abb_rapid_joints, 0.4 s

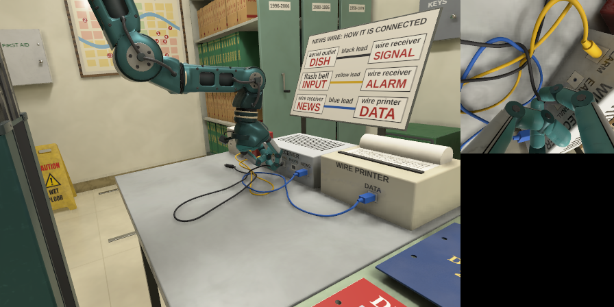R joints 3 8 75 0 -94 -3, 469 -15 39, 49 0 -87, 87 0 49, 16, tips 0 28 103, 9 5 149, -8 5 148. Torso joints 838. Base. Camera 40 -635 298, 43 86 -27, 88 -47 -8
MoveAbsJ [2.7,8.3,74.8,-0.5,-94.0,-2.7], vmax, fine, tool0;
g_MoveTo 15.7;
Set_thumb [0.0,28.3,103.3];
Set_index [9.5,5.5,148.6];
Set_middle [-8.0,4.6,148.1];
Set_torso [838.3];
Set_base [0.0,0.0,0.0];

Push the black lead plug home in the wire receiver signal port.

MoveAbsJ [2.6,11.8,70.7,-0.5,-92.7,-2.7], vmax, fine, tool0;
g_MoveTo 0.5;
Set_thumb [0.0,28.2,102.8];
Set_index [-2.8,-2.1,140.5];
Set_middle [4.3,-3.0,139.7];
Set_base [0.1,0.0,0.0];
